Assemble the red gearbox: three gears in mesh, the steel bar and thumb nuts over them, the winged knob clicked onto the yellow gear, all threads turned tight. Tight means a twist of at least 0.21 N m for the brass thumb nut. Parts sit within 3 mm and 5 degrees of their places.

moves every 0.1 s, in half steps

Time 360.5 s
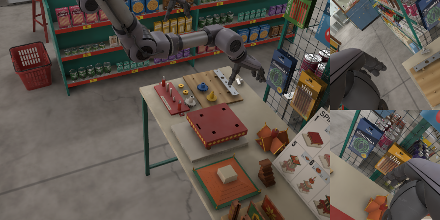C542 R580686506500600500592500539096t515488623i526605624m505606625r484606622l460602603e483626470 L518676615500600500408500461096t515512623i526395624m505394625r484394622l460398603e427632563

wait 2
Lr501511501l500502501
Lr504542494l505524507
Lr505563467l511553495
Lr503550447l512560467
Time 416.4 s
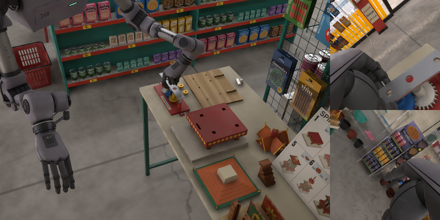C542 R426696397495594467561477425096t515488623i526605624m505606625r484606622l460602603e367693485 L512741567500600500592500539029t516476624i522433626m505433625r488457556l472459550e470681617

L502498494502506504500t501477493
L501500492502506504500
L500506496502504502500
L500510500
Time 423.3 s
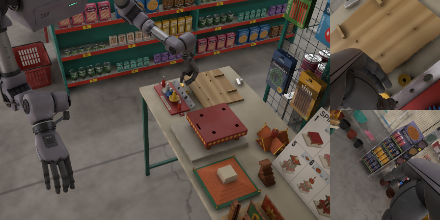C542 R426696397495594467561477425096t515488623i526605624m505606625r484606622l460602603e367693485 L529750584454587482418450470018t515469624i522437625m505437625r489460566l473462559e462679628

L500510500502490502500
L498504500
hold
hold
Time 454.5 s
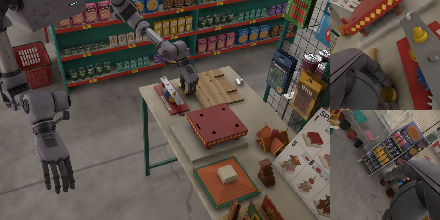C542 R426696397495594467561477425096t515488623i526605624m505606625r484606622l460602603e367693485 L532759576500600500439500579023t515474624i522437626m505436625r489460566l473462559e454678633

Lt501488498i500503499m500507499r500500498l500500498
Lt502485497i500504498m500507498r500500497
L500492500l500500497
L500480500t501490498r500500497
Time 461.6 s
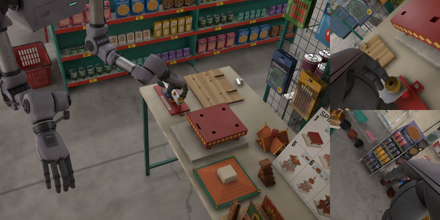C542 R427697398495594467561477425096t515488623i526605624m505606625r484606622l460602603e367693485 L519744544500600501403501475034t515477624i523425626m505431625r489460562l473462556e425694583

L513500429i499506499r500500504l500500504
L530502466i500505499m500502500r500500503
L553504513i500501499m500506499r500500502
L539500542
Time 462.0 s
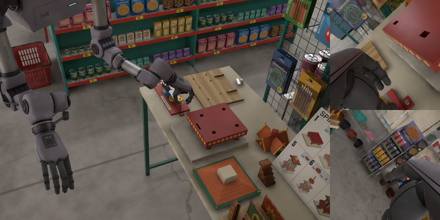C542 R426696397495594467561477425096t515488623i526605624m505606625r484606622l460602603e367693485 L527744540500600500403500475031t515477624i522431625m505430625r489460566l473462559e433694578

L501498544i500499500
L483502545t498497500
L489502555t494496499
L470500540t493493499
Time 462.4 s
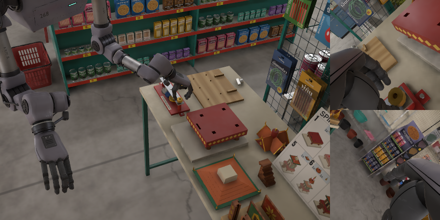C542 R426696397495594467561477425096t515488623i526605624m505606625r484606622l460602603e367693485 L524744549500600500403500475034t515479625i523430625m505431625r489460566l473462559e432695586

L444498506t496491499m500499500
L456502467t500498500
L499502450t502501500
L522500436
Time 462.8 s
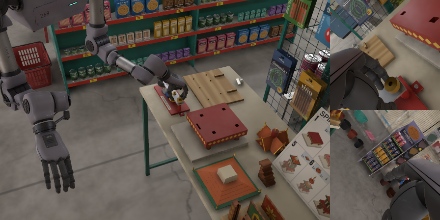C542 R427697398495594467561477425096t515488623i526605624m505606625r484606622l460602603e367693485 L519744544500600501403501475033t515475624i523425626m505430625r489460566l473462559e426694583

L514500431i499507499
L528502468m500503500
L553502513i500501500
L539498540
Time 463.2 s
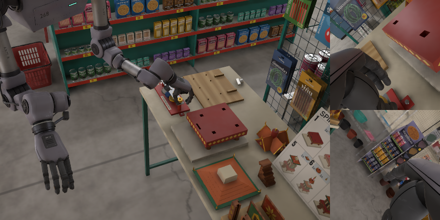C542 R426696397495594467561477425096t515488623i526605624m505606625r484606622l460602603e367693485 L527744540500600500403500475031t515476624i522431625m505430626r489460566l473462559e433694578

L501498544i500499500
L483502547
L487502555t494498500
L470500540t493494500
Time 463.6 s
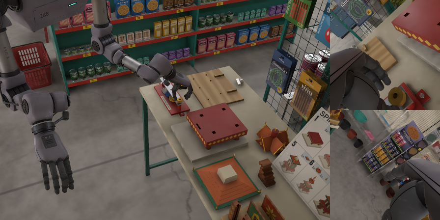C542 R426697397495594467561477425096t515488623i526605624m505606625r484606622l460602603e367693485 L524744549500600500403500475034t515479625i523430625m505431626r489460566l473462559e432695586

L444498506t495492499
L458502469t499498500
L499504450t501500500
L522500436t502501500
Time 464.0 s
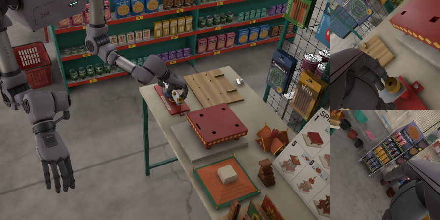C542 R427697398495594467561477425096t515488623i526605624m505606625r484606622l460602603e367693485 L519744544500600501403501475033t514476624i523425626m505431626r489460566l473462559e426694583

L513500429i499507500
L528502466m500502499
L553502511i500501500m500506498
L539498542
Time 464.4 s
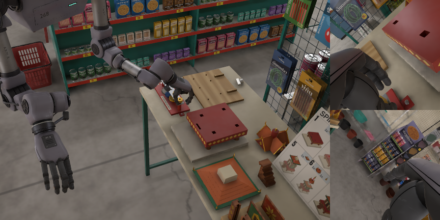C542 R426696397495594467561477425096t515488623i526605624m505606625r484606622l460602603e367693485 L527744540500600500403500475031t515476624i522431625m505430625r489460566l473462559e433694578

L499498544i500499500
L483502547500500500500m500499500
L489502555
L470500540t494494499
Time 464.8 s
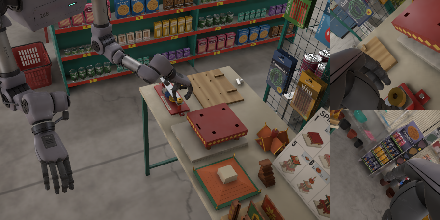C542 R426697397495594467561477425096t515488623i526605624m505606625r484606622l460602603e367693485 L524744549500600500403500475035t515480625i523430626m505430625r489460566l473462559e432695587

L444498506t496492499
L456504469t500498500
L499504450
L522500436
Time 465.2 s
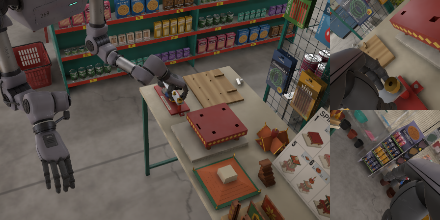C542 R427697398495594467561477425096t515488623i526605624m505606625r484606622l460602603e367693485 L519744544501600501403501475033t514476624i523425626m505430625r489460566l473462559e426694583

L514500431i499506499
L528502468i500504499m500503500
L553502513i500501500m500507499
L539498540m500503500
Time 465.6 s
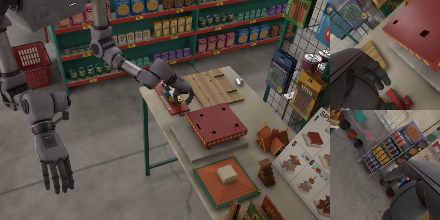C542 R426696397495594467561477425096t515488623i526605624m505606625r484606622l460602603e367693485 L527745540500600500403500475031t515476625i522431625m505431625r489460566l473462559e433694578

L501498544i500499500
L483502547m500499500
L489502555
L470500540t493494499
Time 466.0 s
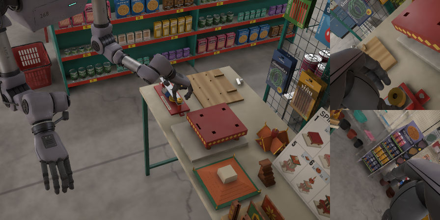C542 R426697397495594467561477425096t515488623i526605624m505606625r484606622l460602603e367693485 L524745549500600500403500475035t515479625i523430625m505430625r489460566l473462559e432695587

L444498506t496492498
L456502469t500498499
L497502450t502500500
L522500436
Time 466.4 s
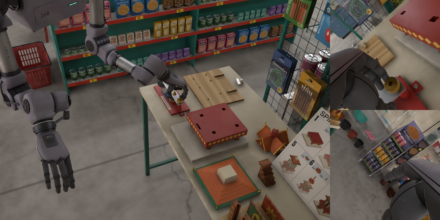C542 R427697398495594467561477425096t515488623i526605624m505606625r484606622l460602603e367693485 L519744544501600501403501475033t515476624i523425626m505430625r489460566l473462559e426694583

L514502431i499507500
L528502468i499506499
L553502513i500501500m500506499
L539498540
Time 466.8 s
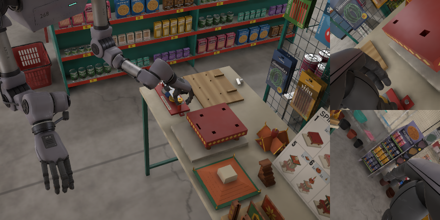C542 R426696397495594467561477425096t515488623i526605624m505606625r484606622l460602603e367693485 L527745540500600500403500475030t515476624i522431625m505430625r489460566l473462559e433694578

L501498544m500501500
L483502547i500499500
L487502555t494498500
L470500540t493494499
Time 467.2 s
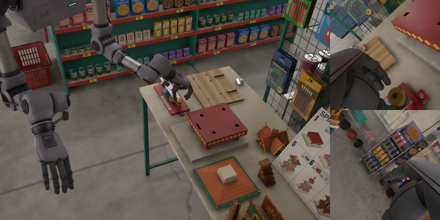C542 R426696397495594467561477425096t515488623i526605624m505606625r484606622l460602603e367693485 L524745549500600500403500475034t515480625i523430625m505430625r489460566l473462559e432695587

L444498506t495492499
L458502469t499498500
L499502450t501500500
L522500436t502501500
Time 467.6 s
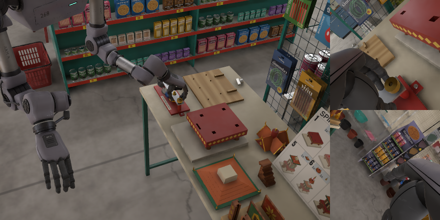C542 R427697398495594467561477425096t515488623i526605624m505606625r484606622l460602603e367693485 L519745544501600501403501475033t514476624i523425626m505430625r489460566l473462559e426694583

L514502431i499507499
L528502466i500505499
L553502511i500501500
L539498542m500503499
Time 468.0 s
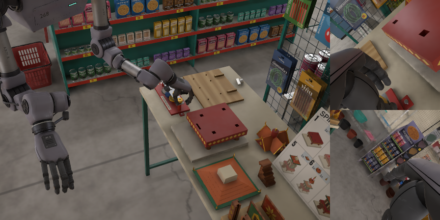C542 R426696397495594467561477425096t515488623i526605624m505606625r484606622l460602603e367693485 L527745540500600500403500475031t515476624i522431625m505430626r489460566l473462559e433694578

L499500540m500500499
L467504522
L471504510m500499500
L486502503t495497500
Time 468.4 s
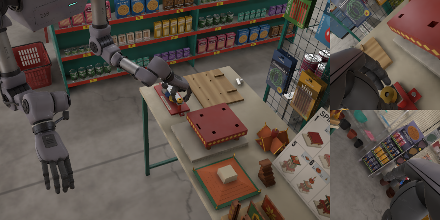C542 R426697397495594467561477425096t515488623i526605624m505606625r484606622l460602603e367693485 L522745544500600500403500475032t515477624i522431625m505430625r489460566l473462559e430695582

Lt499499500
L498500496
hold
L502500502t501500500
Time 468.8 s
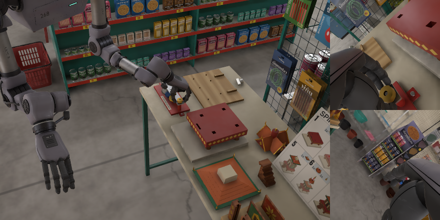C542 R426696397495594467561477425096t515488623i526605624m505606625r484606622l460602603e367693485 L522745543500600500403500475031t514476624i522431625m505430625r489460566l473462559e429695582

L510498505
L519498511
L520498527
L509498540
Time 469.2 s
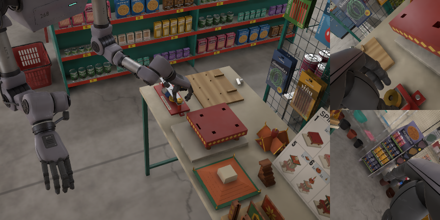C542 R426696396495594467561477425096t515488623i526605624m505606625r484606622l460602603e367693485 L525745547500600500403500475038t515483625i522431625m505430625r489460566l473462559e432695585

L472498530t499493499
L442500504t500492499
L458502471t500498499
L501502452
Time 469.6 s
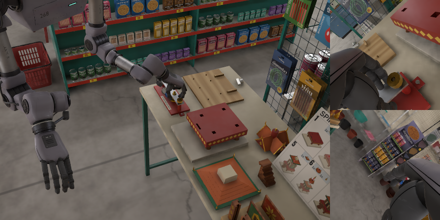C542 R426697397495594467562477425096t515488623i526605624m505606625r484606622l460602603e367693485 L517745547500600501403500475032t515475624i523426626m505430625r489460566l473462559e424694586

L520498437t500501500
L511500429
L528504468i500504500m500503500
L555504513i500501500m500507499
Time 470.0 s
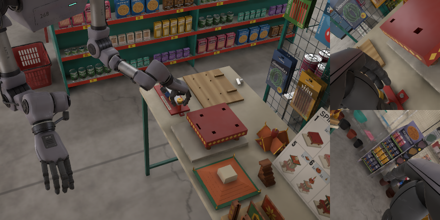C542 R426696396495594467561477425096t515488623i526605624m505606625r484606622l460602603e367693485 L523745538500600500403500475031t515476624i522431626m505430625r489460566l473462559e429694577

L541498541
L499498540i500499500
L467502520m500499500
L469502510t494497500m500499500
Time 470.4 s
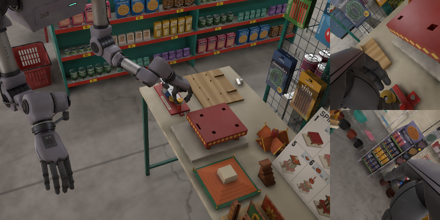C542 R426696397495594467561477425096t515488623i526605624m505606625r484606622l460602603e367693485 L523745543500600500403500475032t517478624i523430626m505430625r489460566l473462559e431695582

L486502501t495497500
L496500496t499499500
hold
hold
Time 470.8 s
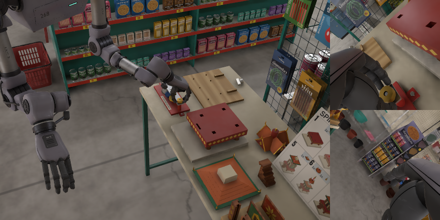C542 R426696397495594467561477425096t515488623i526605624m505606625r484606622l460602603e367693485 L522745543500600500403500475031t514476624i523430626m505430625r489460566l473462559e429695582

hold
hold
L500500498t501496500i500504500m500503500
L502500498500502500500t501495500i499506500m500505500
L502500498500506500500t500495500i499506500m500505500
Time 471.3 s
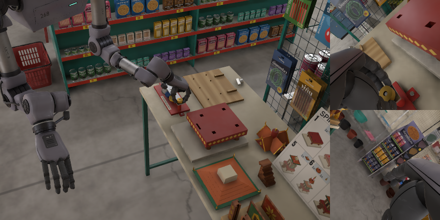C542 R426696397495594467561477425096t515488623i526605624m505606625r484606622l460602603e367693485 L522745543500600500403500476024t515473625i522434626m505434625r489460566l473462559e429695582

L500500500500510500500t500498500m500505500
L498500500500520500500t500500499i500500499m500505500
L498502500500532500500t501488497i499507498m500505498r500500499l500500499
L498502500500560500500t502477492i499513496m500509495r500500497l500500497
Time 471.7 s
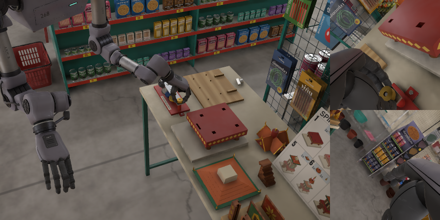C542 R426696397495594467561477425096t515488623i526605624m505606625r484606622l460602603e367693485 L522745543500600500400500494021t515472624i522436625m505436625r489460565l473462559e429695585

L498502500500584500500t502476492i499513496m500510495
L498500502498578500500t502479493i499511497r500500497
L498500502498562500500t502477492i499512496m500511495r500500497l500500498
L500500500500550500500t500474491i499514496m500512495l500500498
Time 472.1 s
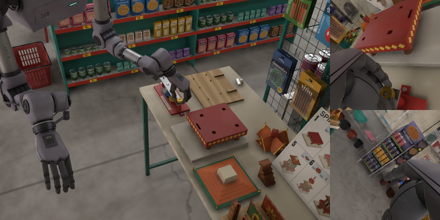C542 R426696397495594467561477425096t515488623i526605624m505606625r484606622l460602603e367693485 L522746543501600500410501544018t518469624i522437625m505436625r489460561l473462556e431694598

L500500502500546500500t500472489i499515495m500513494r500500497l500500498
L500500502500546502500t499472489l500499498
L500500502500548502500r500499497l500499498
L500500502500548500500t498473489i499516494m500513494l500499498
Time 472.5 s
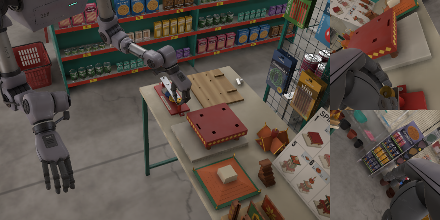C542 R426696397495594467561477425096t515488623i526605624m505606625r484606622l460602603e367693485 L521746543500600500429500571017t519469624i522437625m505437624r488459558l473461553e438692606

L500500502500546500500
L502500502500536500500t496473489r500499498l500499498
L502500502500524502500
L502500502500518502500
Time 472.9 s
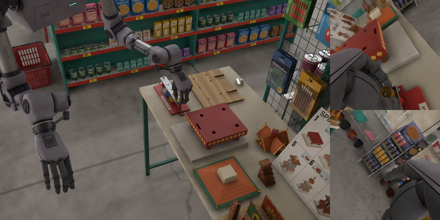C542 R426696397495594467561477425096t515488623i526605624m505606625r484606622l460602603e367693485 L521746543500600500447500585017t519469624i522437625m505437624r488458556l472460551e444690611

L502500502500518500500
L502500502500518500500t494473489r500499500
L502500502500516500500
L502500502500516500500
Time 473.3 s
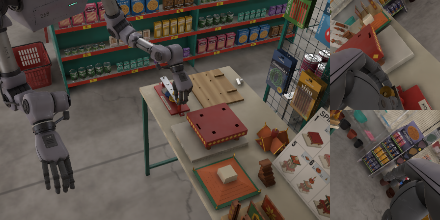C542 R426696397495594467561477425096t515488623i526605624m505606625r484606622l460602603e367693485 L521746543500600499457501590017t519469624i522437625m505437624r488457556l472460551e447689613

L502500502500518500500
L502500500500500500500t493473489
hold
hold
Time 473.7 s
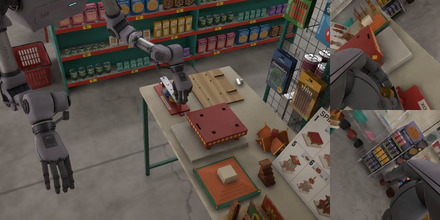C542 R426696397495594467561477425096t515488623i526605624m505606625r484606622l460602603e367693485 L521746543500600499457501590017t518469624i522438625m505436624r488457556l472460551e447689613

hold
Lt493473489i499514495
L502500500500500500500
hold
hold
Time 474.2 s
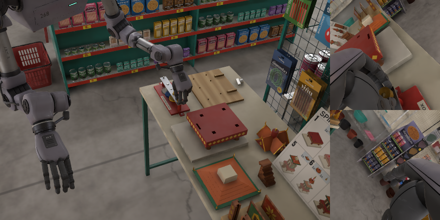C542 R426696397495594467561477425096t515488623i526605624m505606625r484606622l460602603e367693485 L521746543500600499457501590017t516469624i522439625m505435624r488457556l472460551e447689613

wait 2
L506500502t496486495i500506498m500508497
L506500504502498498500t501500500i500499500m500501500
L508500503502494498500t500501500m500499500
L506500504500486500500i500499500
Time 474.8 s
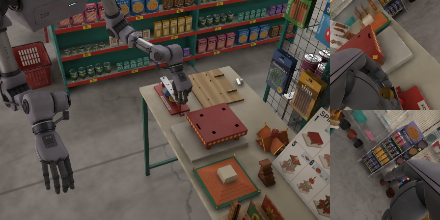C542 R426696397495594467561477425096t515488623i526605624m505606625r484606622l460602603e367693485 L521745543501600499455501589020t518470624i522437625m505434625r488457556l472460551e446690613

L506500504500464500500t498500500m500499500
L506500502502440500500t498500500i500499500m500499500
L504500500502418500500t499504500i500496500m500495500
L502500500502404500500t499505499i501494499m500496500r500502505l500501504
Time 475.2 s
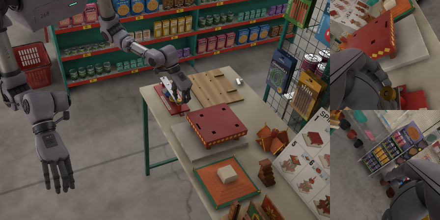C542 R426696397495594467561477425096t515488623i526605624m505606625r484606622l460602603e367693485 L522745544500600500425500566025t516473624i522434625m505432625r488457556l472460551e438692606

L502500500502400500500t499505500i501494500r500503506
L502500498500398500500t499502500i500497500m500500501r500503507l500501504
L502500498502400500500i500500501r500501505l500501505
L502500500502400500500t500499500i500501500r500500504
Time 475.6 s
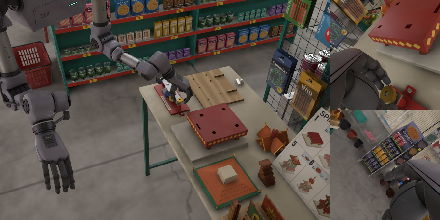C542 R426696397495594467561477425096t515488623i526605624m505606625r484606622l460602603e367693485 L522745544499600500400499501033t515477624i523429625m505430626r489461563l473462556e430695589

L502500498502416498500l500501503
L502500498502440498500
L500500500502466500500l500500501
hold
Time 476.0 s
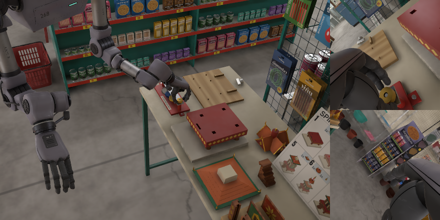C542 R426696397495594467561477425096t515488623i526605624m505606625r484606622l460602603e367693485 L522745543500600500410500457031t515476624i523430625m505430626r489460566l473462559e431694578

hold
hold
L498500500500502500500t500497500i500503500m500504499
Lt500496500i500504500m500506499
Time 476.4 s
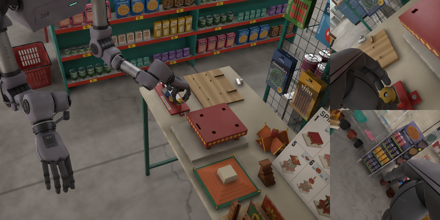C542 R426696397495594467561477425096t515488623i526605624m505606625r484606622l460602603e367693485 L522745543500600500410500456028t515475624i522432625m505432625r489460566l473462559e431694578

L496502500500506500500t500496500i500504500
L498500500500510500500t500501500i500504500m500505500
L500500500500518500500i500504500m500504500
L500500500500530500500i500505500m500499500
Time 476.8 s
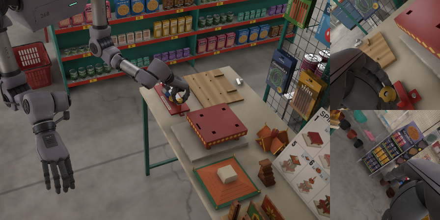C542 R426696397495594467561477425096t515488623i526605624m505606625r484606622l460602603e367693485 L522745543500600500406500465024t515475624i522436625m505437625r489460566l473462559e430694579

L498502500500556500500t500499500i500501500m500501500
L498500500500578500500t501489498i500504498m500505498r500500499l500500499
L496500500500576500500t501483496i499508497m500508497r500500497l500500497
L496500500498558500500t501487497i499507498
